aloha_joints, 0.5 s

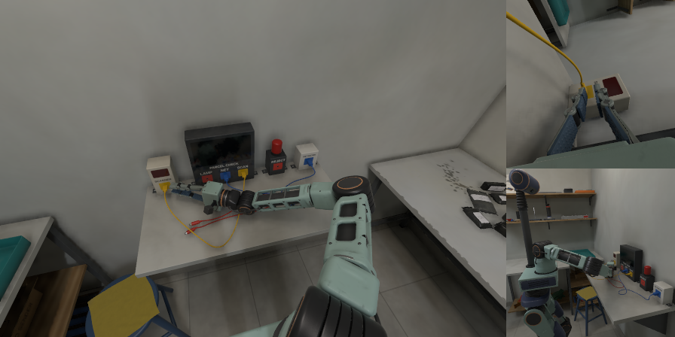R joints 46 99 60 99 69 28 -85, 614 260 68, 47 88 0, 0 0 100, 18. Torso joints 399. Base. Camera 1 114 682, 72 -18 -67, -24 -97 0
[0.799, 1.727, 1.041, 1.724, 1.207, 0.487, -1.482, 0.13, 0.399, 0.000, 0.000, 0.000]

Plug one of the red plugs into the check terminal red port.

[0.785, 1.482, 0.966, 1.767, 1.073, 0.593, -1.350, 0.13, 0.399, 0.000, 0.000, 0.000]
